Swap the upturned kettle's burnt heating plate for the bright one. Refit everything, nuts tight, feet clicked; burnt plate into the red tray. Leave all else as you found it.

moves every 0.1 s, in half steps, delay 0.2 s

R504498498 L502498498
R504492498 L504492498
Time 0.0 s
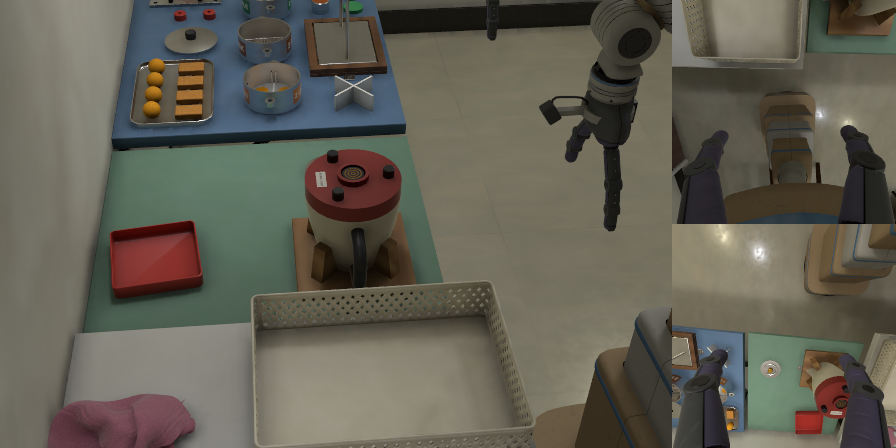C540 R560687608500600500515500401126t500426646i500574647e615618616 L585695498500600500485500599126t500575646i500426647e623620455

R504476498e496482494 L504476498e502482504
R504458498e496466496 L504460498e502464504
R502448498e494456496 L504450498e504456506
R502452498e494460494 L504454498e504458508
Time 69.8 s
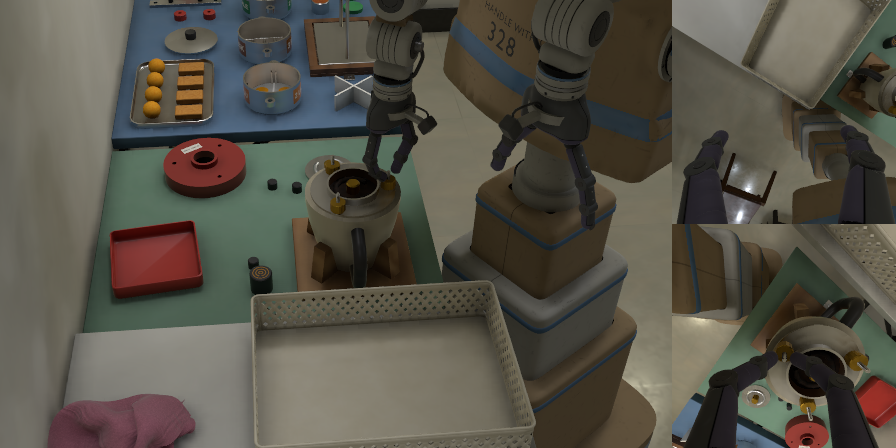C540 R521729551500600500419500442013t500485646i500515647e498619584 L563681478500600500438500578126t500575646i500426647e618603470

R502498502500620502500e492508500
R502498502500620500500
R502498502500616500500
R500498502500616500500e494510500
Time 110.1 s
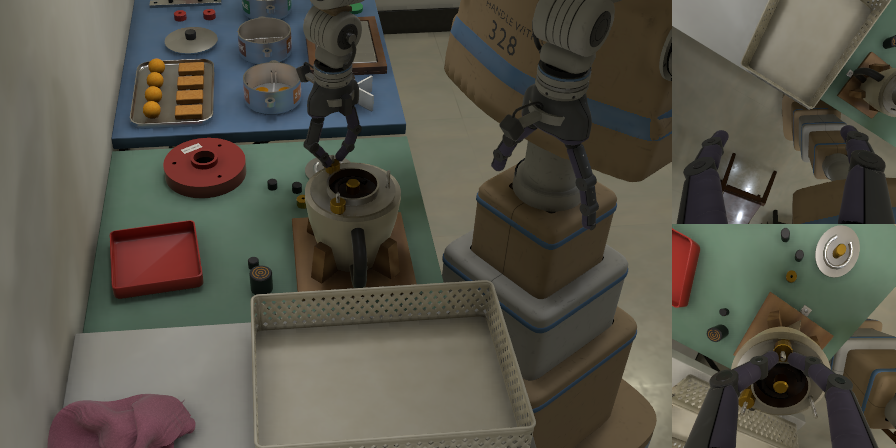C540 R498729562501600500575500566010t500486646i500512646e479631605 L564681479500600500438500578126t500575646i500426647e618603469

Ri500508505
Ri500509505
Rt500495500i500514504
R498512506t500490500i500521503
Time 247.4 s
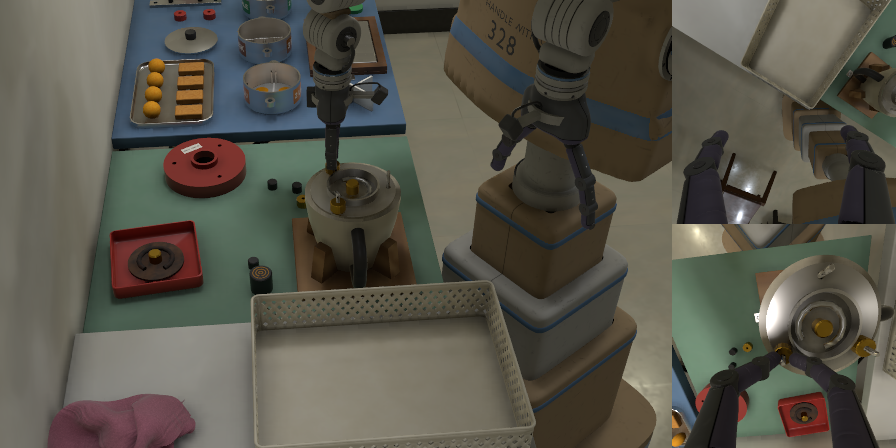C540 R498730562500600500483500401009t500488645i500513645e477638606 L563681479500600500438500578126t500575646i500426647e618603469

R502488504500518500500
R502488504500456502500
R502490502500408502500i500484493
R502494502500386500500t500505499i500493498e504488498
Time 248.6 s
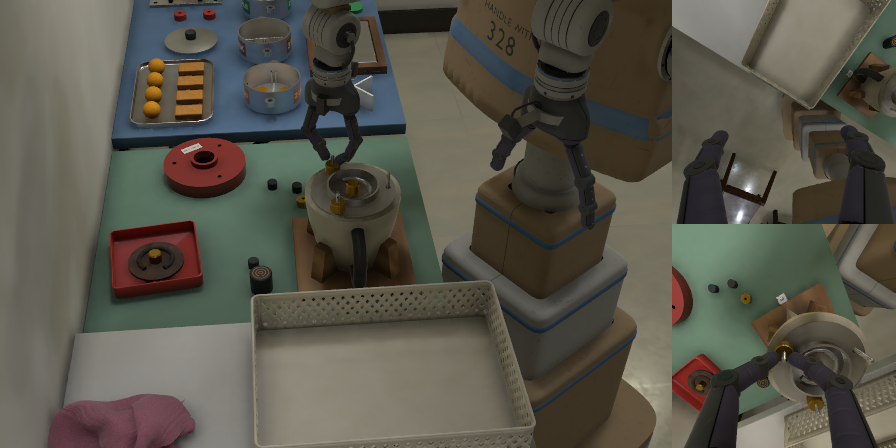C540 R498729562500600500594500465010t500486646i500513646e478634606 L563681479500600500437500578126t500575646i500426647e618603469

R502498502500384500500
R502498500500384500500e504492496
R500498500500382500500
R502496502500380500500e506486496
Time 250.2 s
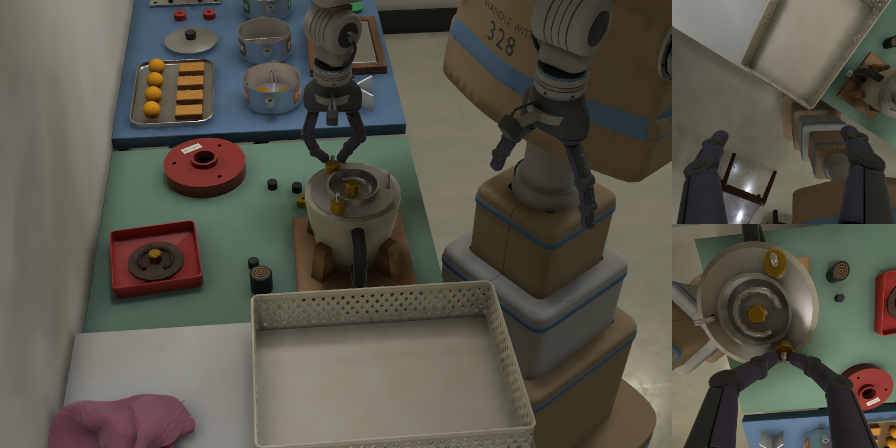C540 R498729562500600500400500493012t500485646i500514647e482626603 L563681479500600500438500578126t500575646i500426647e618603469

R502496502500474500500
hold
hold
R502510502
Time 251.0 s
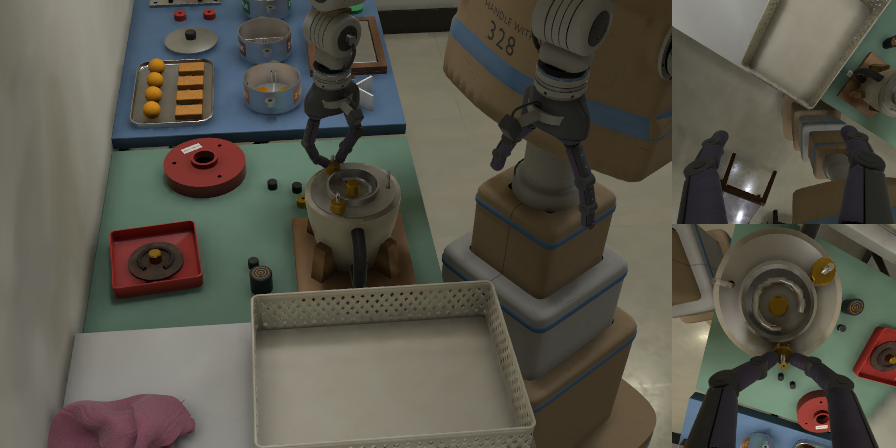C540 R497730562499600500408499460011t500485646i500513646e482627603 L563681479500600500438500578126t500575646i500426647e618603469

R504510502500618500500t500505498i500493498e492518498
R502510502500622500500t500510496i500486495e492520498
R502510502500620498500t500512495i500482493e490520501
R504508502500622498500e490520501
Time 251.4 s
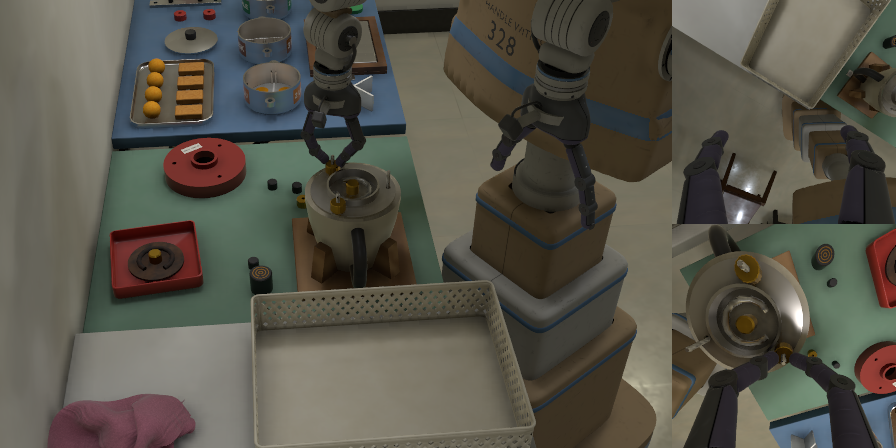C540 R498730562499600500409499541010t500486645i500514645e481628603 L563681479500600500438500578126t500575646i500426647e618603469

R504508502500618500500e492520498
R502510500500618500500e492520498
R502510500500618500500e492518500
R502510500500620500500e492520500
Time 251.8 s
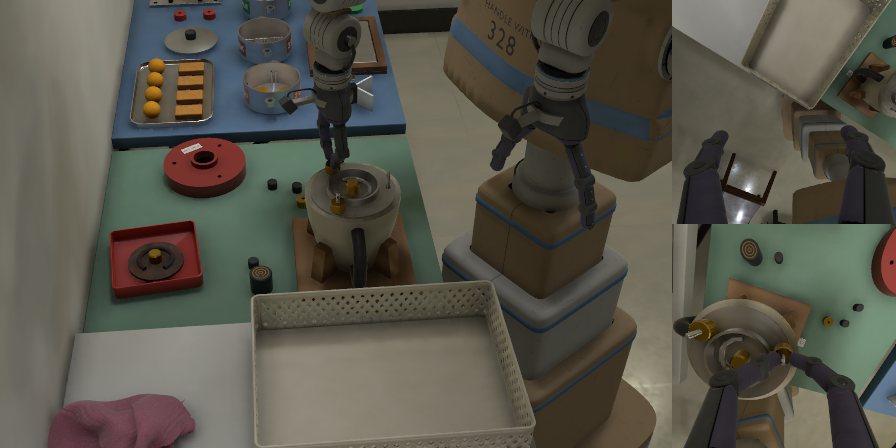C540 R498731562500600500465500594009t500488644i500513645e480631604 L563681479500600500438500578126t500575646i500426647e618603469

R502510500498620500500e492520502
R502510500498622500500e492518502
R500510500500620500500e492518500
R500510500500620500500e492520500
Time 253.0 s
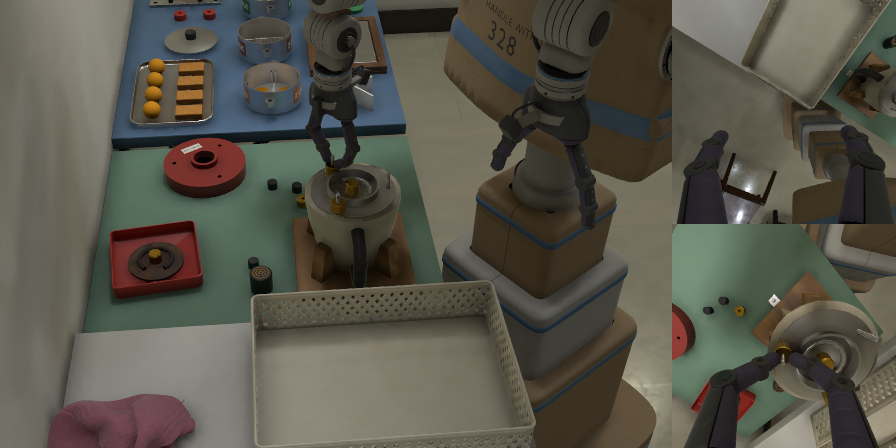C540 R498731562500600500565500424008t500488644i500513645e477637605 L563681479500600500438500578126t500575646i500426647e618603469

R504510506500620500500e500502496
R506510504500620498500e502498494
R508508504500612498500e498508498
R504500504500572498500
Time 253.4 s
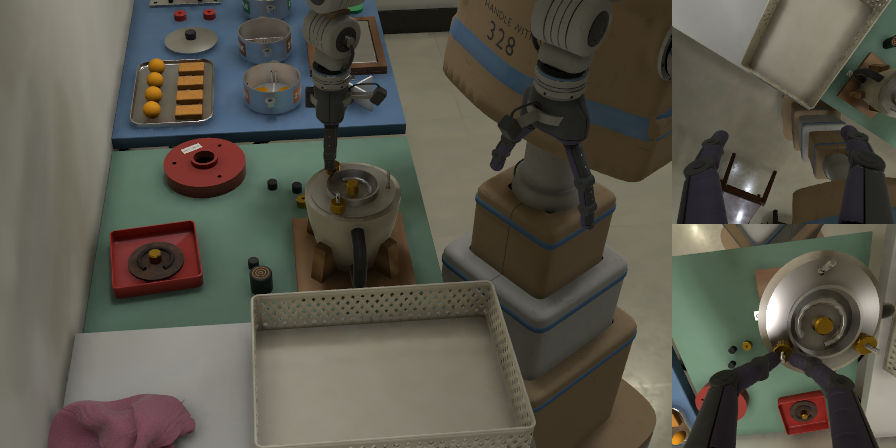C540 R497731562499600500483500401009t500488644i500513645e477638606 L563681479500600500437500578126t500575646i500426647e618603469

R502490506500528500500
R500490506
Rt500509497i500483493
R502494502500502500500t500493503i500506502
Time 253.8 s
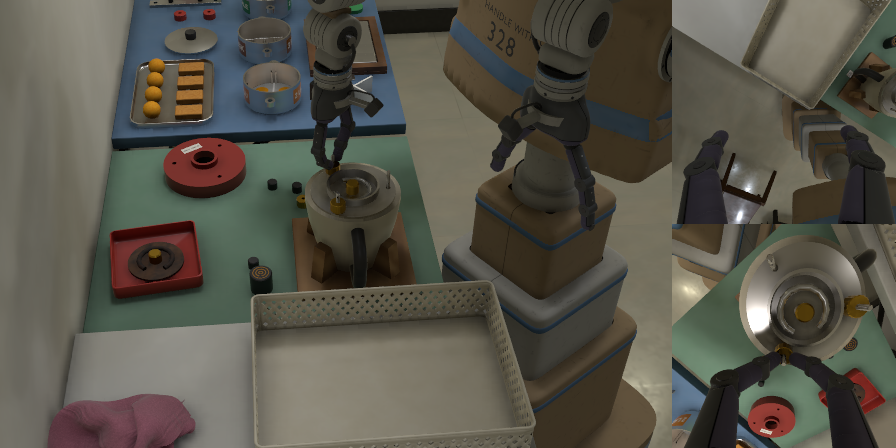C540 R498730562500600500444499417006t500490644i500513646e477638606 L563681478500600500437500578126t500575646i500426647e618603469

Rt500492503i500507503
R500492502t500487503i500513503
R500472502t500481501i500521501
R500454506500496500500t500484500
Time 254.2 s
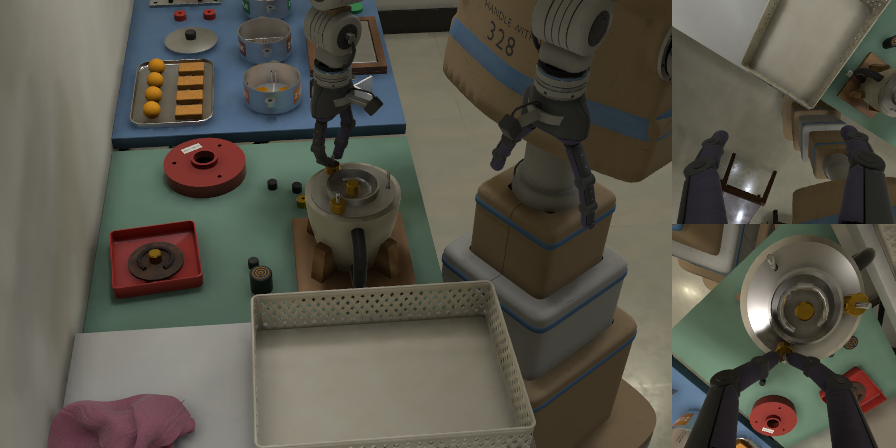C540 R498729562500600500443500418012t500485646i500513646e477638606 L563681479500600500438500578126t500575646i500426647e618603469

R489452527500472500500t500490499i500511499e508452536
R475460551500448500500e507454560
R465480566500428500500
R462504572502416500500
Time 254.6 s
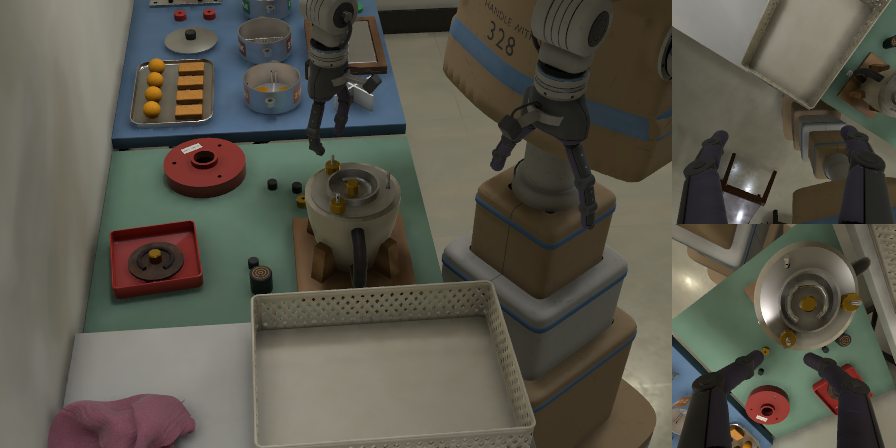C540 R496722565500600500451500413046t500468647i500531647e478631611 L563681479500600500438500578126t500575646i500426647e618603469

R467528560502412500500
R478550545500410500500
R484568529500410502500
R491582522500412502500
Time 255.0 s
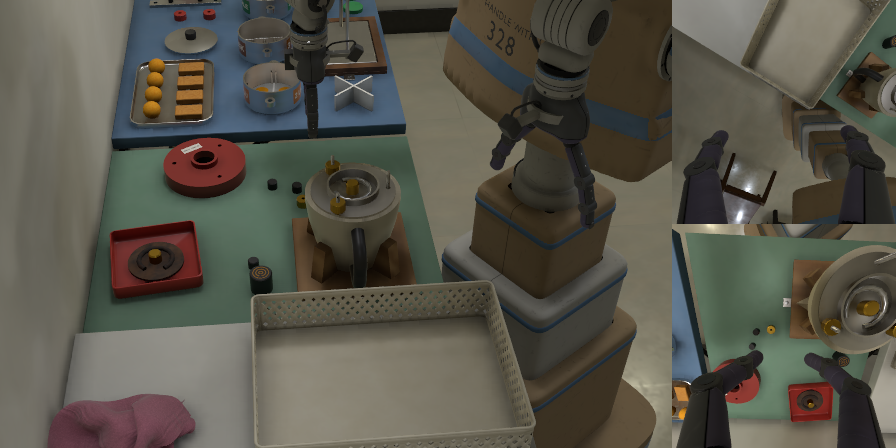C540 R488724580500600500517500401047t500468646i500532647e476632626 L563681479500600500437500578126t500575646i500426647e618603469

R493588518500412502500
R495588516500410502500
R495588516500410502500e490570495
R495582514500416502500e494570502 Le496500500
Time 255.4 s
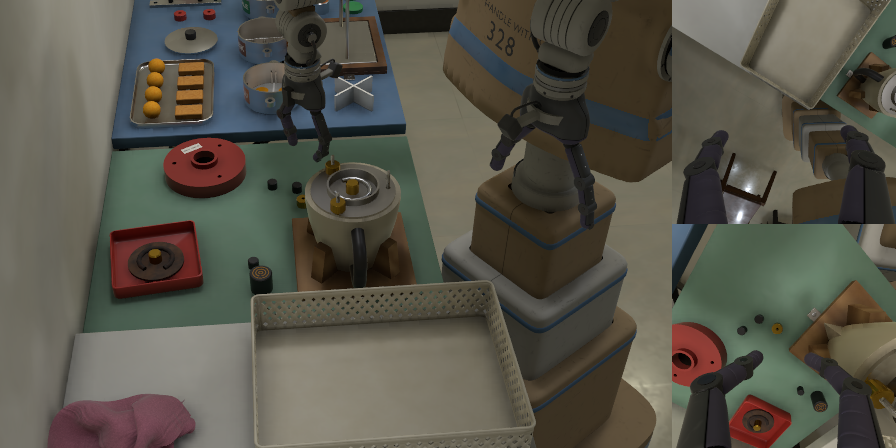C540 R485743584500600500575500433047t500468646i500532647e473643628 L563681479500600500437500578126t500575646i500426647e618603469

R495568512498432500500e498554504
R497546510498452500500e502546506
R500522506500474502500
hold
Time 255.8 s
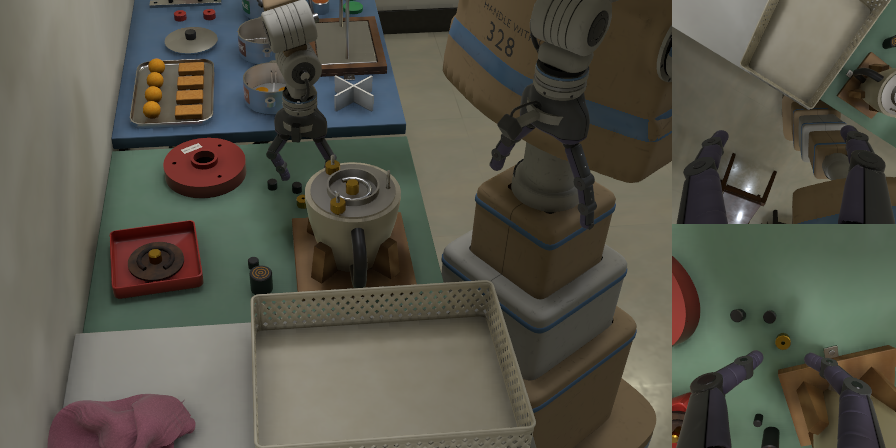C540 R484760587501600500599499483047t500468646i500532647e471657628 L563681479500600500438500578126t500575646i500426647e618603469

hold
hold
hold
hold
hold
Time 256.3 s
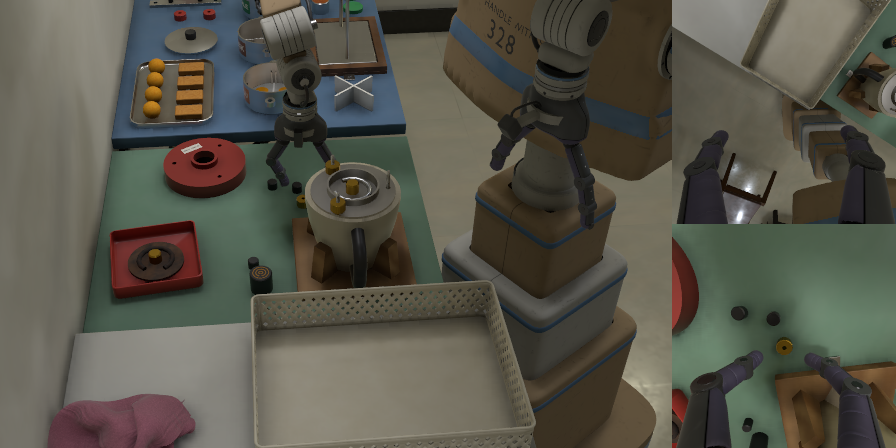C540 R484762587500600500600500491047t500468646i500532647e472660629 L563681479500600500438500578126t500575646i500426647e618602469

R502496498
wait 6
R502516500t500505500i500495500
R502536500
R502536500t500505500i500495500
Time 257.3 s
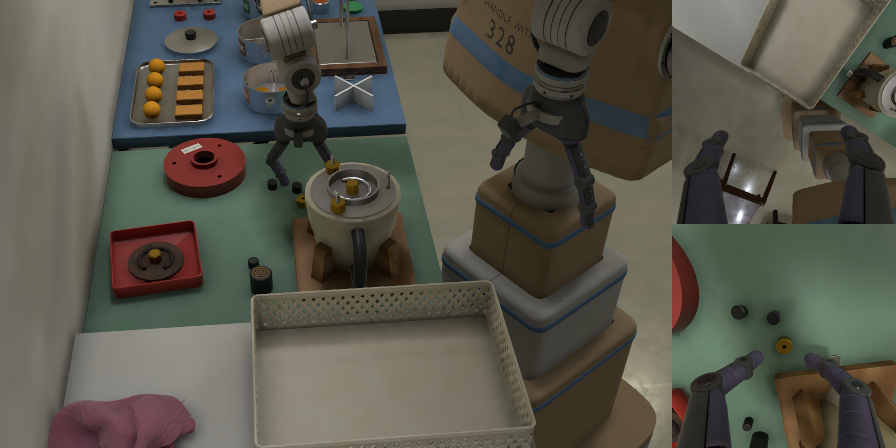C540 R484762587500600500600500491047t500468646i500532647e472660629 L563681479500600500438500578126t500575646i500426647e618602469

R502530500t500505500i500495500
R502520502t500505500i500495500
R502514502t500505500i500495500
R502506500t500505500i500495500
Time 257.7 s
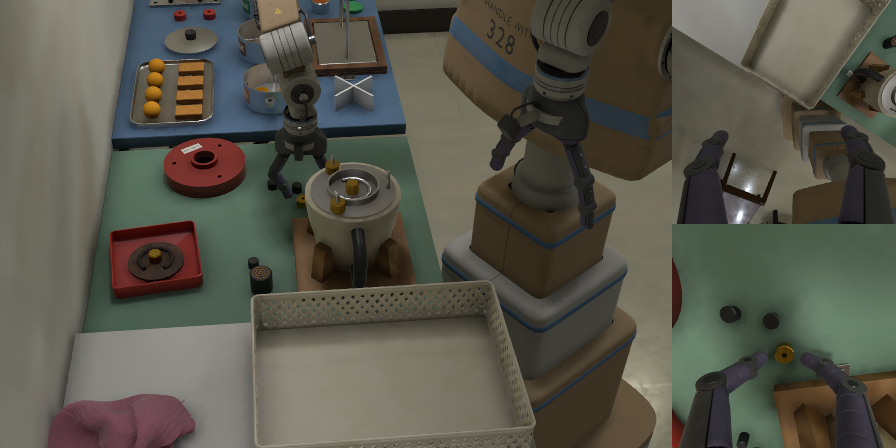C540 R484770587500600500600500491036t500473646i500526647e472665627 L563681479500600500438500578126t500575646i500426647e618602469

Rt500505500i500495500
R502498500t500505500i500495500
Rt500505500i500495500
Rt500503499i500497499
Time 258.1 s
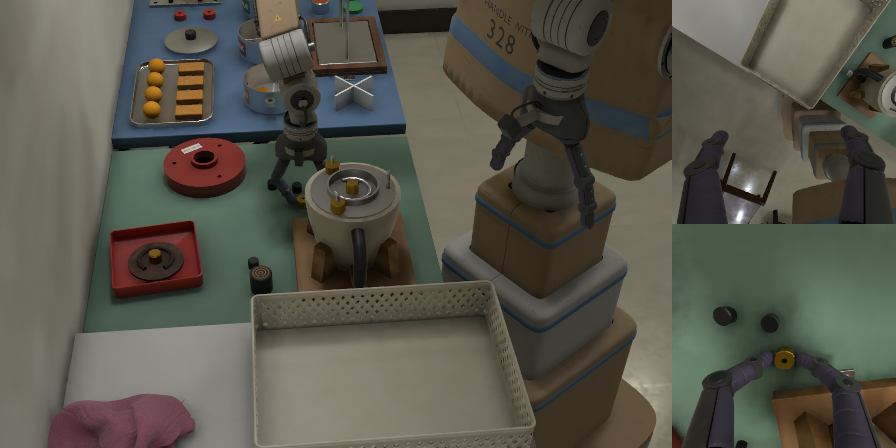C540 R484772587500600500600500491024t500480646i500520647e472667627 L563681479500600500438500578126t500575646i500426647e618602469

R502492500t500507497i500490496
R502470500t500512495i500482493
R502440500500498500500t500513495i500480492
R506412496500488500500t500513495
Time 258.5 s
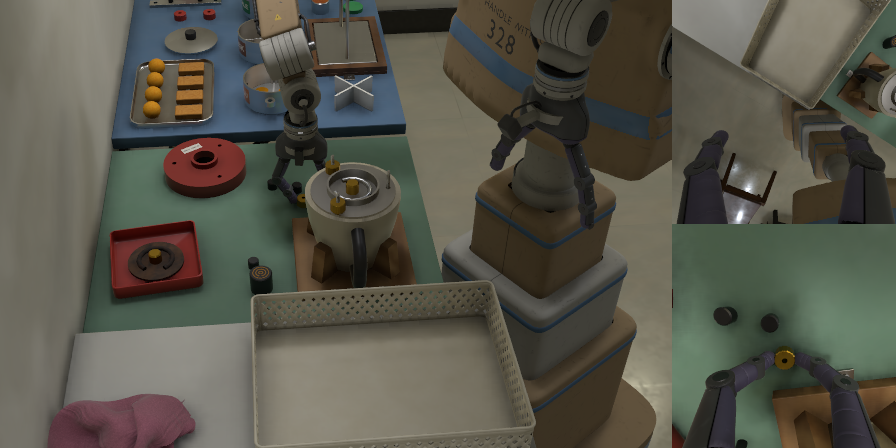C540 R484771587500600500600500491020t500482646i500519646e472667627 L563681479500600500438500578126t500575646i500426647e618602469

R510396493500476500500
R519390487500456500500e504428492
R523390479502438500500
R525394477502430500500
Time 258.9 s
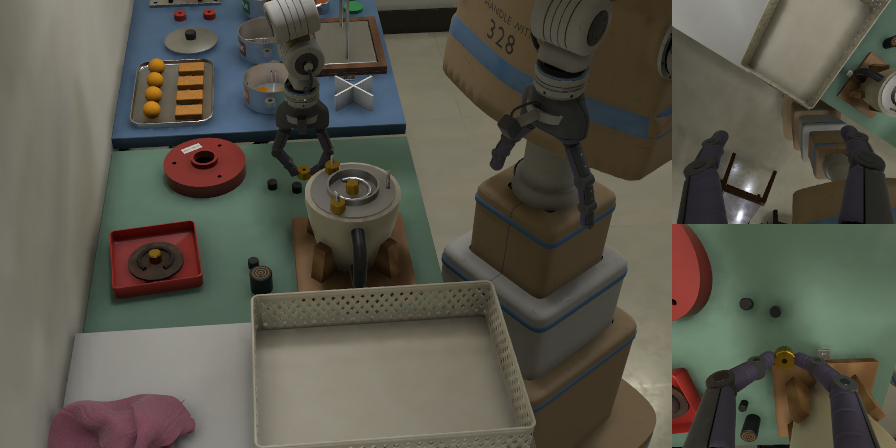C540 R485751586500600499600500505019t500483646i500518646e472657630 L563681479500600500438500578126t500575646i500426647e618602469

R529392475502426498500e515420481
R538400468502424498500e522414467
R550414455502420500500e525424449
R565440439500418500500e526446425
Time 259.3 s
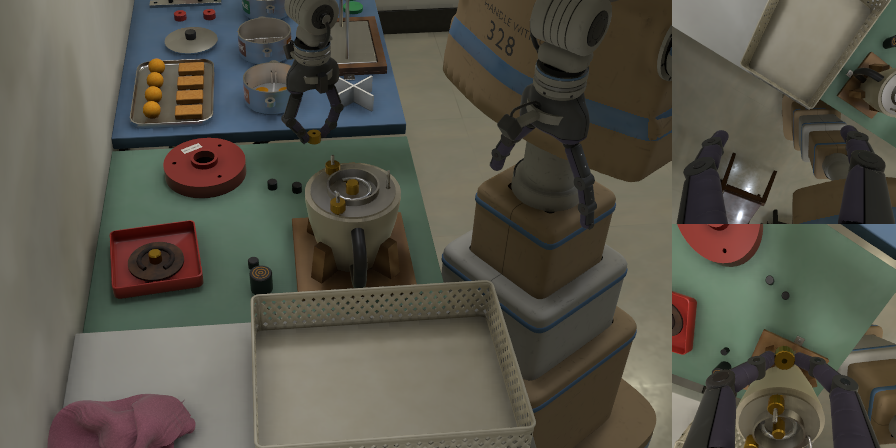C540 R489731581500600499588501548018t500483646i500518646e474640627 L563681479500600500437500578126t500575646i500426647e618603469

R576470430500422500500
R580488424500426498500
R582496422500428498500
R576500430500434500500
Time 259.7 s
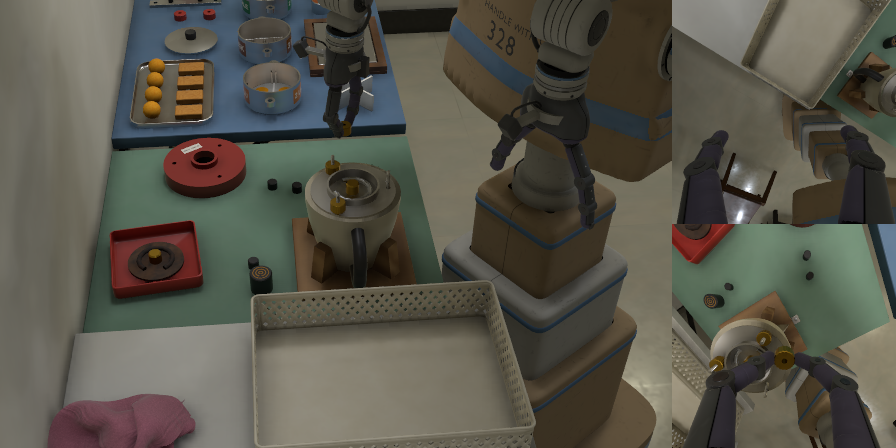C540 R504718567499600500539501592018t500483646i500518646e479627612 L563681479500600500438500578126t500575646i500426647e618603469

R565504443500444500500
R542514464498466500500
R519522485498486498500
R504514498e502508492
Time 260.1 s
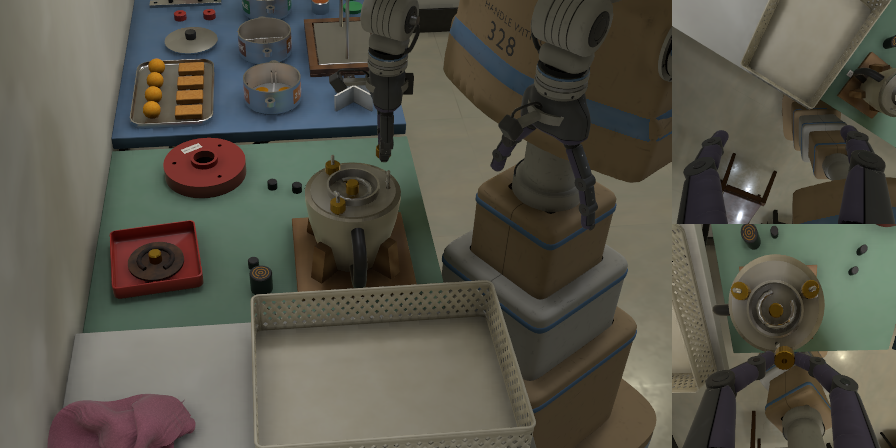C540 R520719553499600501494499600018t500483646i500518646e488626591 L563681478500600500438500578126t500575646i500426647e618603469

R500504502
hold
hold
hold
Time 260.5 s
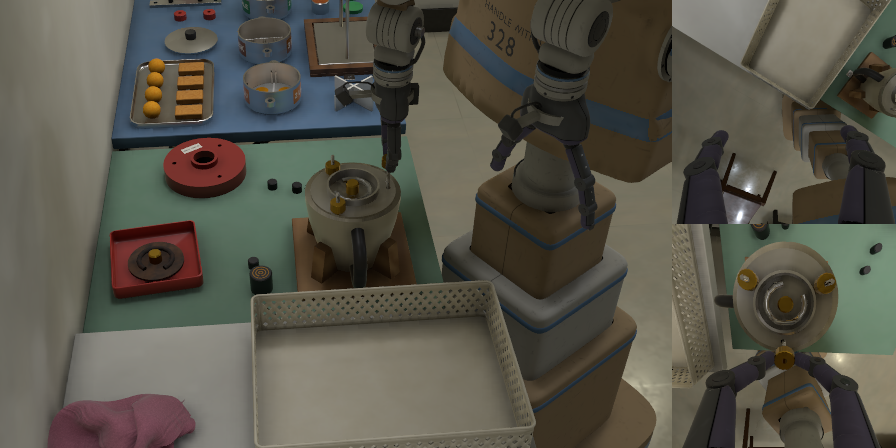C540 R521722551500600500491500600018t500483646i500518646e489628588 L563681479500600500438500578126t500575646i500426647e618603469

hold
R500498504
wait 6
R502500502
R502502502
R502504500
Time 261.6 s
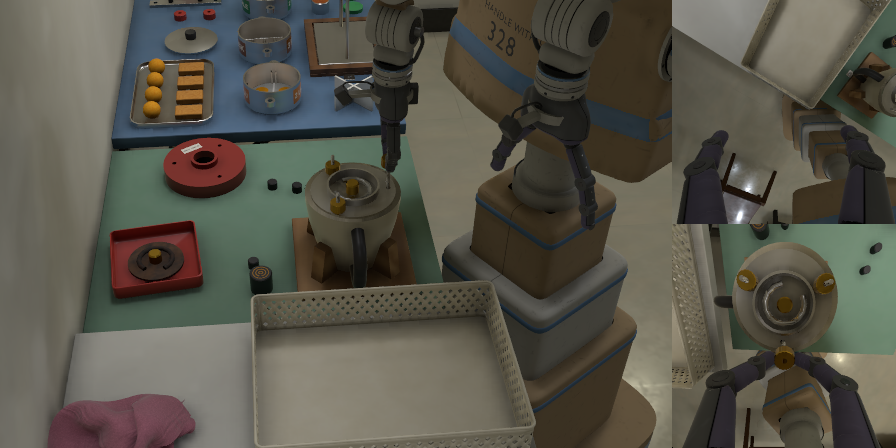C540 R520722552500600500492500600018t500483646i500518646e489628588 L563681479500600500438500578126t500575646i500426647e618603469

R502506500
R502508502
R502510504
R502510502
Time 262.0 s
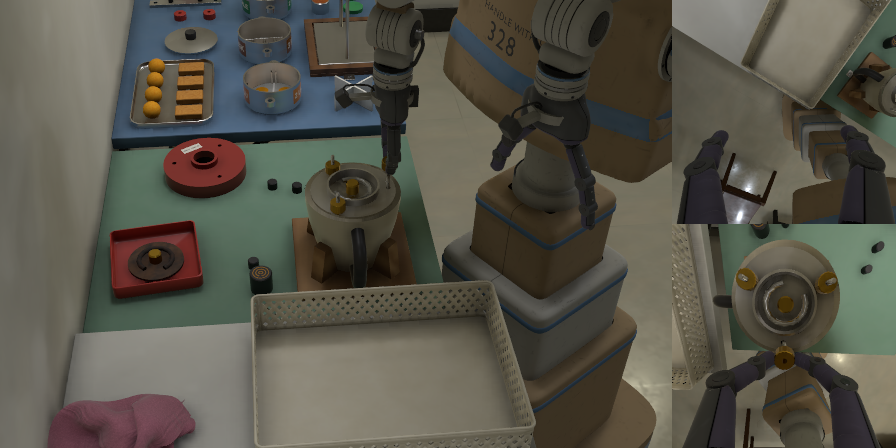C540 R521724551500600500492500600018t500483646i500518646e489629587 L563681479500600500438500578126t500575646i500426647e618603469

R502508502
R500508502
R500510502
R502510502
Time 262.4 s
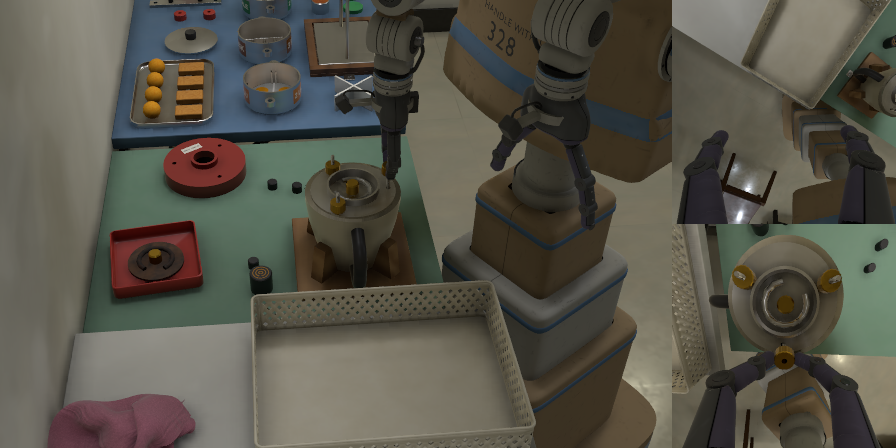C540 R521726551500600500492500600018t500483646i500518646e489631586 L563681479500600500438500578126t500575646i500426647e618603469

R502508502
R502508502
R502508504
R502508504
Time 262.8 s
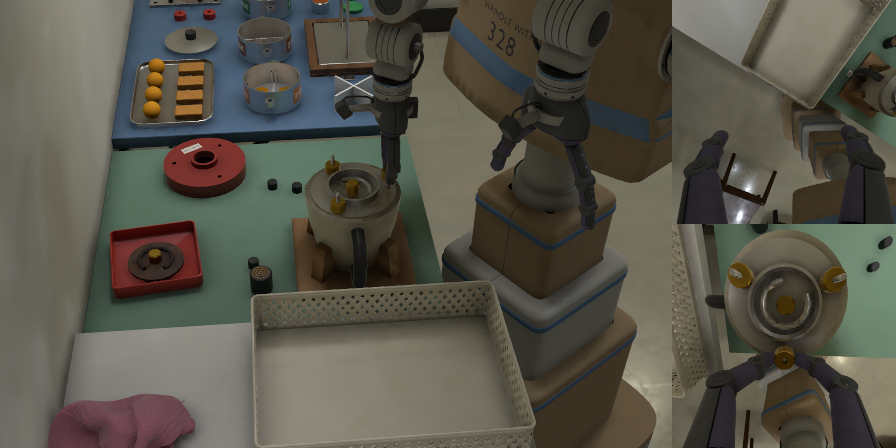C540 R521729551500600500492500600018t500483646i500518646e488633585 L563681479500600500438500578126t500575646i500426647e618603469

R502510502
R502510502
R502508502
R502506502
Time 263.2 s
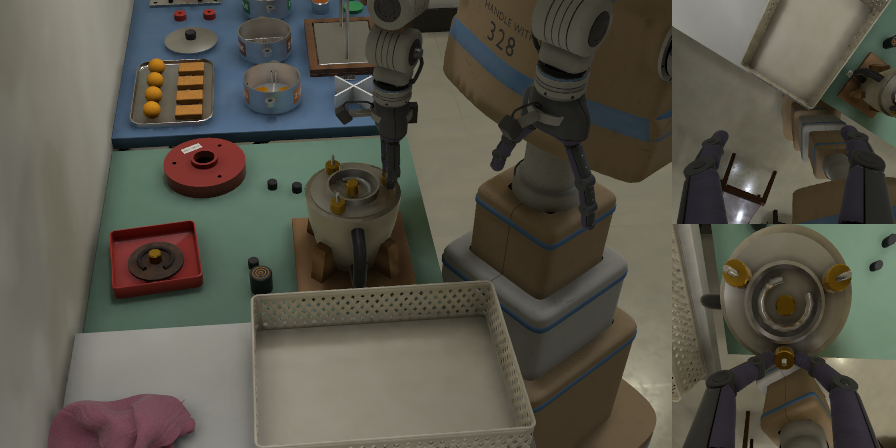C540 R521732551500600500492500600018t500483646i500518646e488634585 L563681479500600500438500578126t500575646i500426647e618603469

hold
R502500504
hold
Rt500512496i500483494
Rt500505498i500492497
R502498502t500499500i500501500
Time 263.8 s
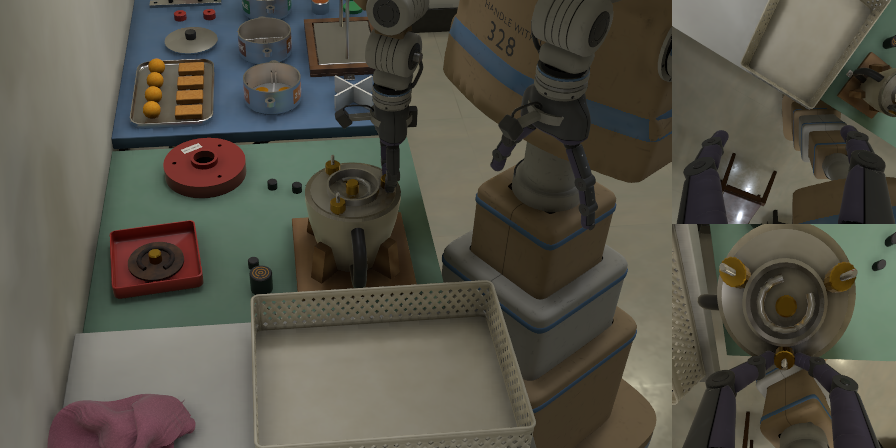C540 R520733551500600500492500600018t500483646i500518646e488635584 L563681479500600500438500578126t500575646i500426647e618603469

Rt500497500i500503500
R502496502t500497500i500503500
R500484504
R500468504t500498500
R500472502
hold
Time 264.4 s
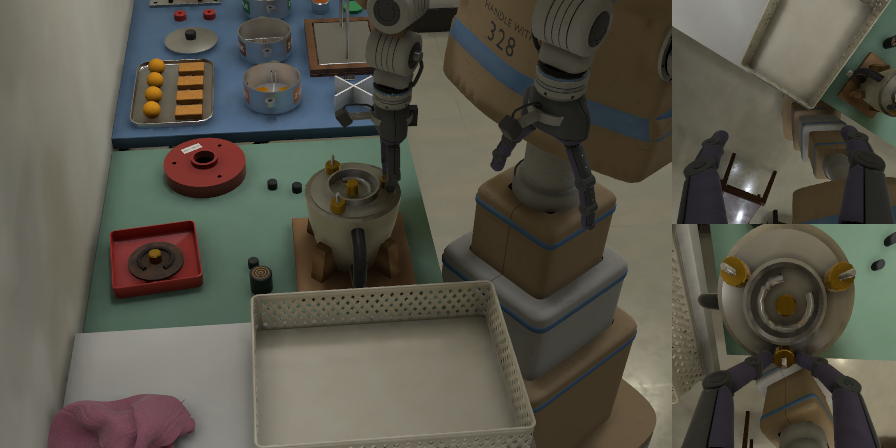C540 R521732551500600500492500600025t500479646i500521646e488635585 L563681478500600500438500578126t500575646i500426647e618603469

hold
hold
R502496502t500502500i500498500
Rt500505500i500496500
hold
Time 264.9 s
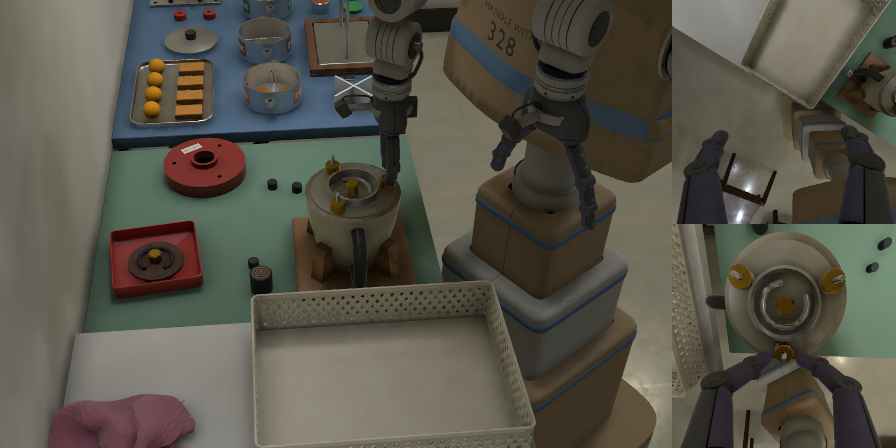C540 R520728551500600500492500600027t500478646i500521646e488632586 L563681478500600500438500578126t500575646i500426647e618603469

Rt500505500i500496500
Rt500504500i500496500
Rt500502499i500497499
Rt500506498i500490497
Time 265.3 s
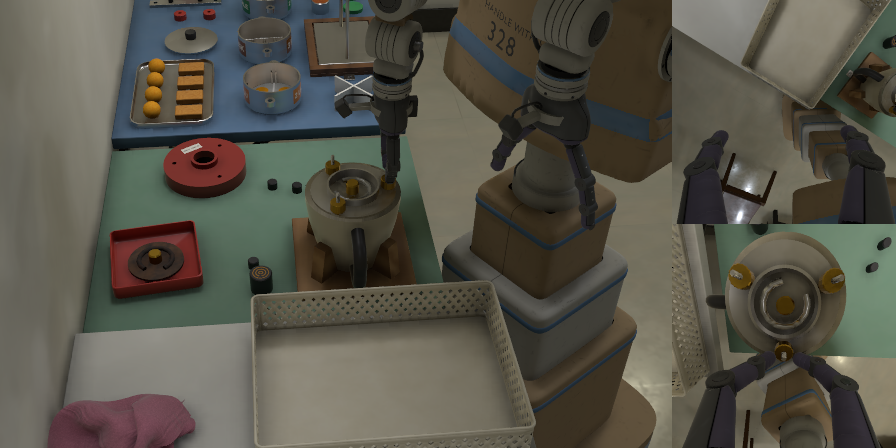C540 R520728551500600500492500600018t500483646i500518646e488632586 L563681479500600500438500578126t500575646i500426647e618603469

Rt500502499i500498499
Rt500506498i500492497
Rt500497501i500504502
R502508502t500501500i500497500
